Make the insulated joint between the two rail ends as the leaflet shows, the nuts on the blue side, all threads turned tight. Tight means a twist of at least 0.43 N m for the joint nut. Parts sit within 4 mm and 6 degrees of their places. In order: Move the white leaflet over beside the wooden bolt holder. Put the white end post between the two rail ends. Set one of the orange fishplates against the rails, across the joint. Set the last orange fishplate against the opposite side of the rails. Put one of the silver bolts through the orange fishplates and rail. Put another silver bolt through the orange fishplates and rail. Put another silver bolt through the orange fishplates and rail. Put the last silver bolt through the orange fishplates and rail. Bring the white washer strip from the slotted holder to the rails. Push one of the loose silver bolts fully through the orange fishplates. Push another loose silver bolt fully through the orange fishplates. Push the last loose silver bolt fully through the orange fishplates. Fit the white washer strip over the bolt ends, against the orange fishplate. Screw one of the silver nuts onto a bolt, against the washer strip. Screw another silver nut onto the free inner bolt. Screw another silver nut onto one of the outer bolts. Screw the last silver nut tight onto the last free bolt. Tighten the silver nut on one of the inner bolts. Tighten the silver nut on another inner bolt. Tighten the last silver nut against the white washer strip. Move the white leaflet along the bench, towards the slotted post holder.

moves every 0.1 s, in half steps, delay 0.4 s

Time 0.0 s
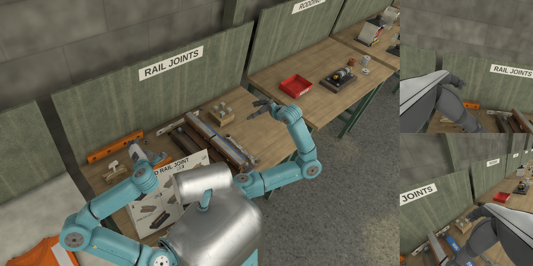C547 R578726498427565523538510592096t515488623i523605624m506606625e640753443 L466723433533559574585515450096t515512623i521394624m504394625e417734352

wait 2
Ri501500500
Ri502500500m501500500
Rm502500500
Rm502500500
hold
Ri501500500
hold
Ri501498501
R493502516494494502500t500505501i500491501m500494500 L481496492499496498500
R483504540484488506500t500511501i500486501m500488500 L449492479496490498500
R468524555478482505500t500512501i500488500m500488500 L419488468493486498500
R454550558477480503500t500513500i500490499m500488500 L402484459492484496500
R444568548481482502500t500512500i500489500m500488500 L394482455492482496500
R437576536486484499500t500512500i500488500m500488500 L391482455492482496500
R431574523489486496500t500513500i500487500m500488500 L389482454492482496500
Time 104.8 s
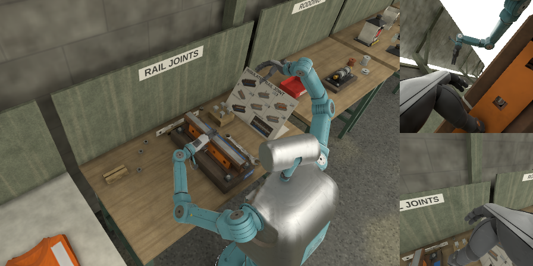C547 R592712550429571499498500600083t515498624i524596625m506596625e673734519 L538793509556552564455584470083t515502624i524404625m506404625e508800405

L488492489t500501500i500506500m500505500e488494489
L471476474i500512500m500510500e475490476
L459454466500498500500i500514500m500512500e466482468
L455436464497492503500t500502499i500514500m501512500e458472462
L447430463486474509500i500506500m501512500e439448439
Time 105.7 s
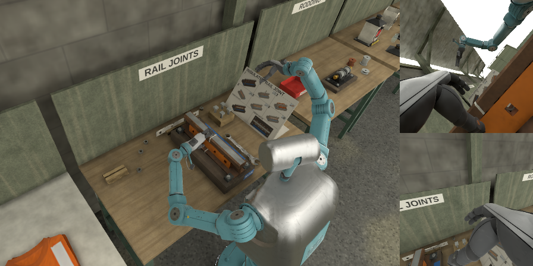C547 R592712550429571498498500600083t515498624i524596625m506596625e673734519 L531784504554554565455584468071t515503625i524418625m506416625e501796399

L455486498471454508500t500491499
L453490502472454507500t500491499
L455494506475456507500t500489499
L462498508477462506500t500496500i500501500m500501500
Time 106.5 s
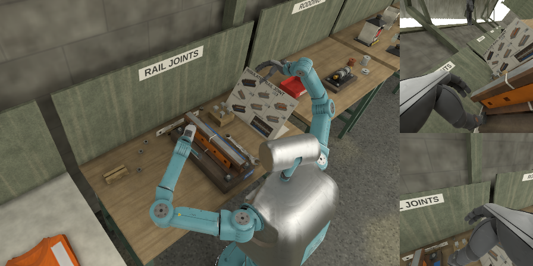C547 R592712550429571499498500600083t515498624i524596625m506596625e673734519 L508773498500584554482554418050t515490624i524425625m506424625e484761384

Lt500500501i500498500
hold
L502502499
L503504500t500499500
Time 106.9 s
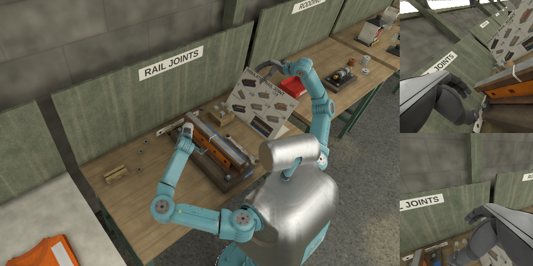C547 R592712550429571499498500600083t515498624i524596625m506596625e673734519 L505772498493587549491548413040t515482624i524427625m506427625e484760387

hold
hold
hold
B500499500
B501493500
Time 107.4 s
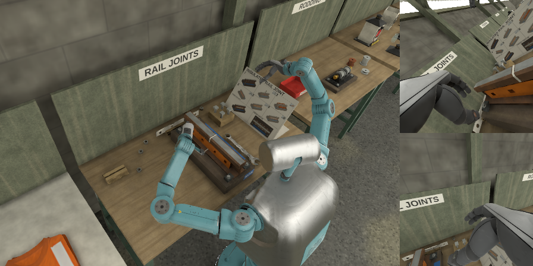C547 R592712550429571499498500600083t515498624i524596625m506596625e673734519 L505773498493587549490548413042t515482625i524425625m506425625e484760387

B502484499
L503500503498500501500 B503474499
B504465499
B506457499
B507451499
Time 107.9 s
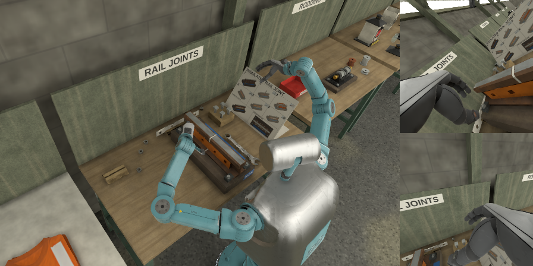C547 R593711551430571499498500600083t515498624i524596625m506596625e674734519 L506773500493587549490548413042t515482625i524425625m506425625e485760388

B507445498
B507440498
B507436498
B508434498
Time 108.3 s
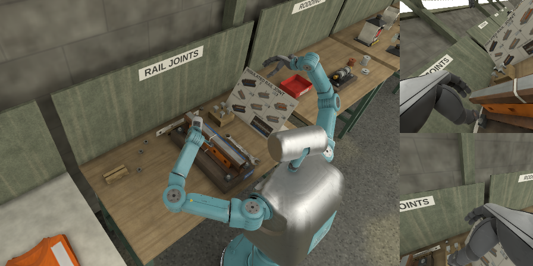C547 R605712564429571499498500600083t515498624i524596625m506596625e684734530 L518773513493587549490548413042t515482625i524425625m506425625e495760399

B508433498
B508434498
B508436498
B508439498
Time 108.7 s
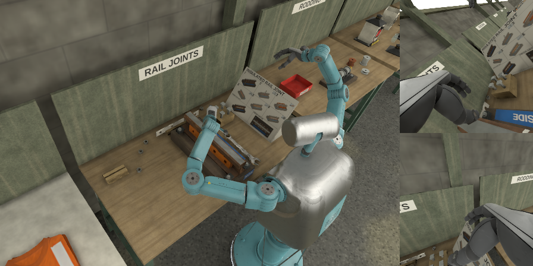C547 R624712585429571499499500600083t515498624i524596625m506596625e703734550 L537773534493587549489548413042t515482625i524425625m506425625e513760420

B507444498
B506450499
B505456499
B505464499
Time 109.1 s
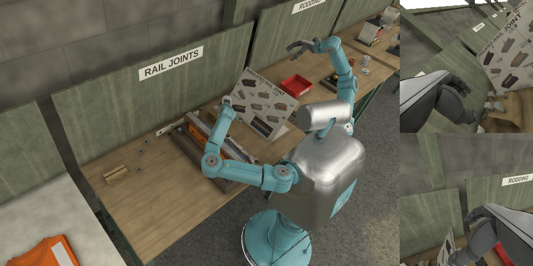C547 R645712607429571500500500600083t515498624i524596625m506596625e723734571 L558773556494587549489548413042t515482625i524425625m506425625e533760442

B504473499
B502482499
B501491500
hold
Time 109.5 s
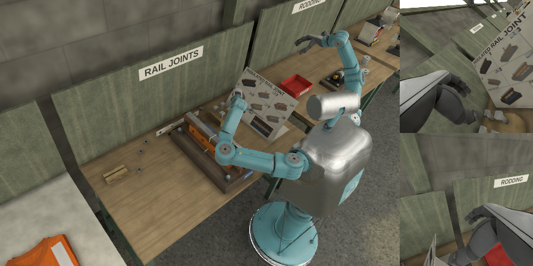C547 R661712623429571500500500600083t515498624i524596625m506596625e740734588 L573773573494587548488548413042t515482625i524425625m506425625e549760460

hold
hold
hold
hold
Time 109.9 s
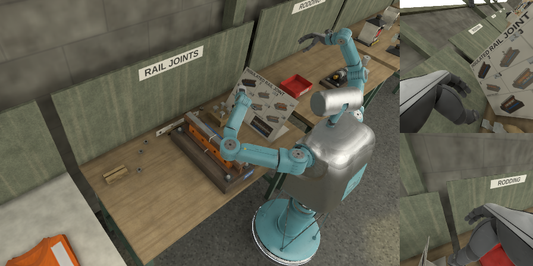C547 R666712628429571500500500600083t515498624i524596625m506596625e746734594 L578773578494587548488548413042t515482625i524425625m506425625e555760467

hold
L496500501498498501500
L484504508488482502500
L466508518477464503500
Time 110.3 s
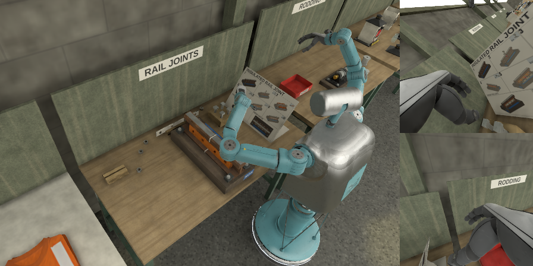C547 R665712628429571500500500600083t515498624i524596625m506596625e746734594 L578773578494587549488548413042t515482625i524425625m506425625e554760467

L449514526468452505500
L441522533464444506500
L437530536462440508500
L436538539462440508500
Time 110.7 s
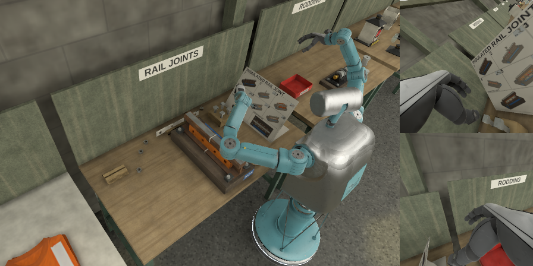C547 R665712627429571500500500600083t515498624i524596625m506596625e746734594 L575774579489590543496543410042t515482625i524425625m506425625e555759469

L442544537465448505500
L448550535471456503500
L457554530477462503500
L469556523484472503500
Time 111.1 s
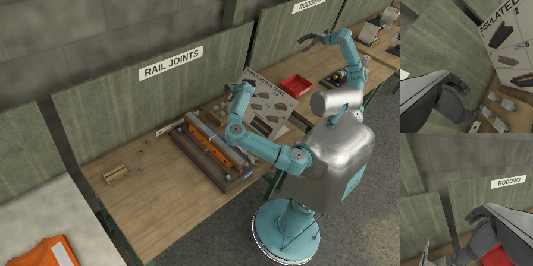C547 R665712628429571500500500600083t515498624i524596625m506596625e746734594 L562779585474596510532518407042t515482625i524425625m506425625e562753485

L483550514490484503500
L492530506
hold
hold
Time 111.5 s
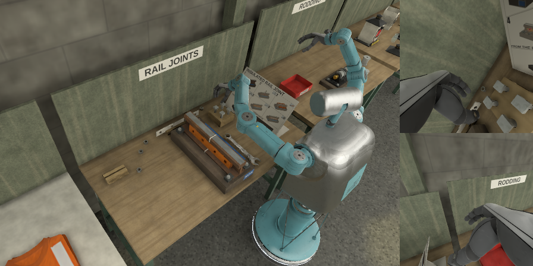C547 R665712628429571500500500600083t515498624i524596625m506596625e746734594 L552790591474595482559501420042t515482625i524425625m506425625e577751505

hold
L500524503
L500544503500502500500
L498548501
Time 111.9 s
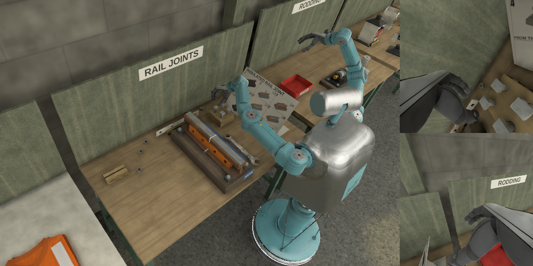C547 R665712628429571500500500600083t515498624i524596625m506596625e746734594 L550795592474594478563500422042t515482625i524425625m506425625e584753510

L498540501500502500500
L498532501e502510499
L501526502
L500514500
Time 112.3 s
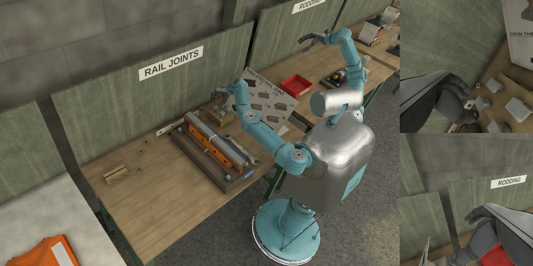C547 R665712628429571500500500600083t515498624i524596625m506596625e746734594 L550801592473594478562500422042t515482625i524425625m506425625e584756510

hold
hold
L500500500
Lt500497500i500503500m500502500
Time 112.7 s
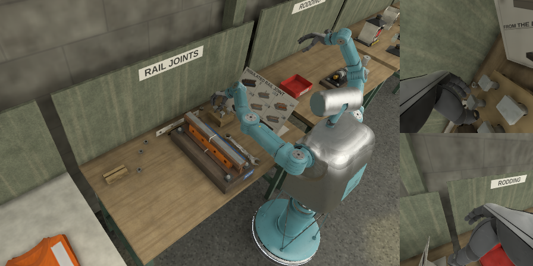C547 R665712628429571500500500600083t515498624i524596625m506596625e746734594 L550807592473594479562500421042t515482625i524425625m506425625e584759510

Lt500495500i500505500m500505500
Lt500495500i500505500
Lt500495500i500505500m500505500
Lt500495500i500505500m500505500
Lt500495500i500505500m500505500
Lt500495500i500505500m500505500
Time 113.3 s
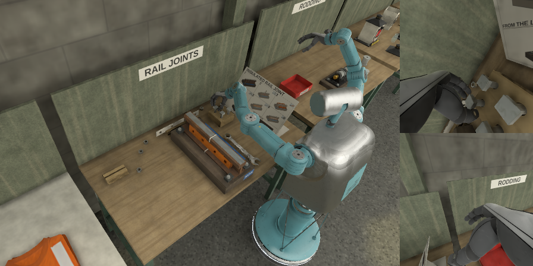C547 R665712628429571500500500600083t515498624i524596625m506596625e746734594 L550808592473594479562500421035t515479625i524428625m506428625e584759510

Lt500495500i500505500m500505500
Lt500499500i500501500m500501500
Lt500491498i499504499m500503499
Lt501483494i499507497m500506497
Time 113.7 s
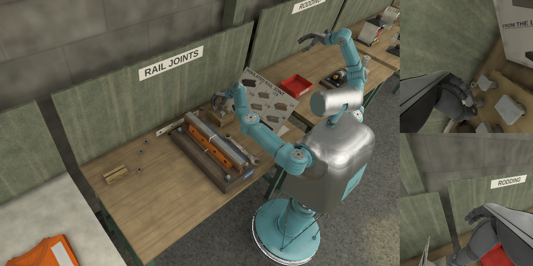C547 R665712628429571500500500600083t515498624i524596625m506596625e746734594 L550808592473594479562500421025t516473625i524434626m506434625e584759510

Lt502477492i499510496m499509496
Lt502479493
Lt502479493i498512497m499510496
hold
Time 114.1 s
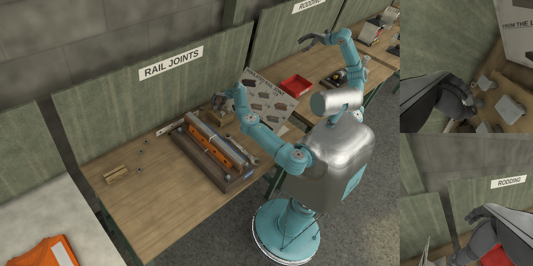C547 R665712628429571500500500600083t515498624i524596625m506596625e746734594 L550808592473594479562500421022t515473625i524435626m507435625e584759510

hold
hold
hold
L499498498
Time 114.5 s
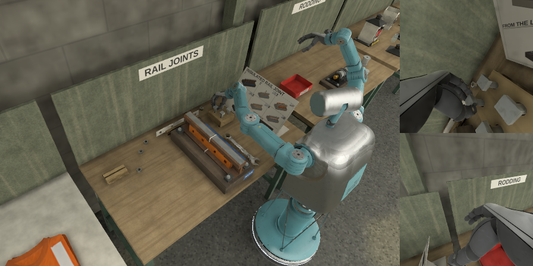C547 R665712628429571500500500600083t515498624i524596625m506596625e746734594 L550808592473594479562500421020t516471624i524435625m506435625e584759510

hold
hold
hold
L500480500
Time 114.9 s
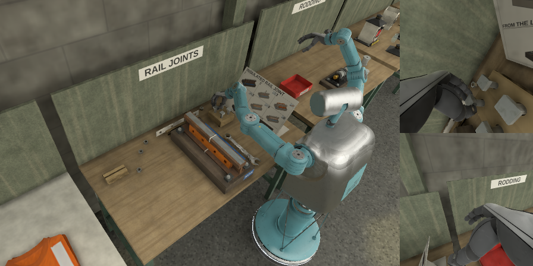C547 R665712628429571500500500600083t515498624i524596625m506596625e746734594 L550808592473594479562500421020t515471624i523435626m506435625e584759510

L500462500
L500452500
L501452502
L501454502
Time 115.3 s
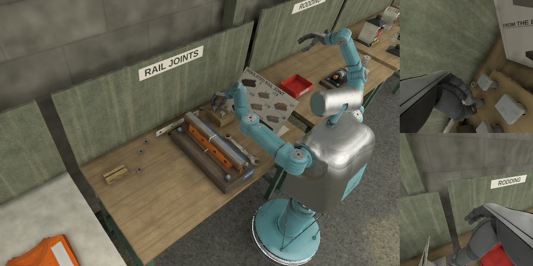C547 R665712628429571500500500600083t515498624i524596625m506596625e746734594 L550807592473594479562500421020t516471624i523435626m506435625e583759510

L502462499
L499476498
hold
L500498500
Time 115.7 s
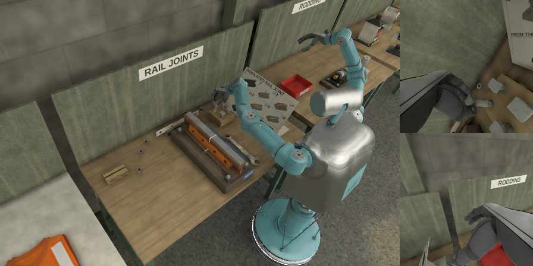C547 R665712628429571500500500600083t515498624i524596625m506596625e746734594 L550798592473594479562500421020t515471624i523435626m506435625e584755510

hold
hold
hold
Le501516502
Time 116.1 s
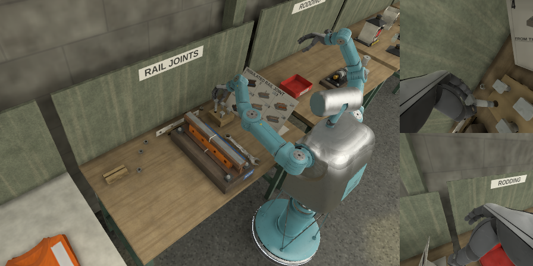C547 R665712628429571500500500600083t515498624i524596625m506596625e746734594 L550794592473594479562500421020t515471624i523435626m506435625e584752510

Le504526502
Le505526503
Le507522502
hold
Le506512501
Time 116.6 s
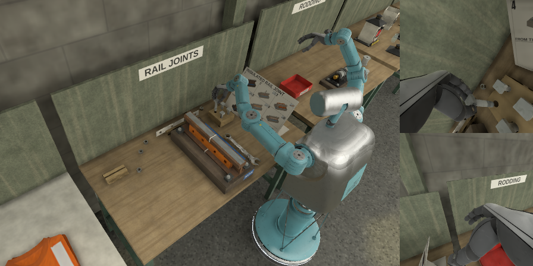C547 R665712628429571500500500600083t515498624i524596625m506596625e746734594 L550794592473594479562500421020t515471624i523435626m506435625e584754511

hold
hold
hold
L496478493500502500500t501480494m500510496
